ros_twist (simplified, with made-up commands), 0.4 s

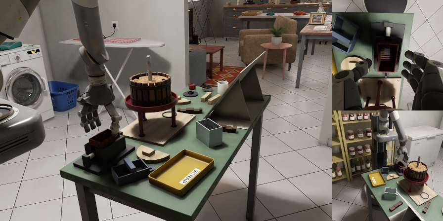R 459 56 1028, 0 2 -100, -6 100 2, 85, tips 0 -55 176, 30 54 178, 0 53 178, -30 54 178. Base. Camera -202 -735 1495, 74 55 -38, 58 -81 -4

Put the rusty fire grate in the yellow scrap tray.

twist: {linear: {x: 0.000, y: 0.001, z: -0.004}, angular: {x: 0.00, y: 0.00, z: 0.00}}
gripper: {position: 0.083}
thumb: {thumb_x: 0.000, thumb_y: 0.006, thumb_z: 0.000}
index: {index_x: 0.000, index_y: -0.005, index_z: 0.000}
middle: {middle_x: 0.000, middle_y: -0.005, middle_z: 0.000}
ring: {ring_x: 0.000, ring_y: -0.005, ring_z: 0.000}
cmd_vel: {linear: {x: 0.000, y: 0.000}, angular: {z: 0.000}}
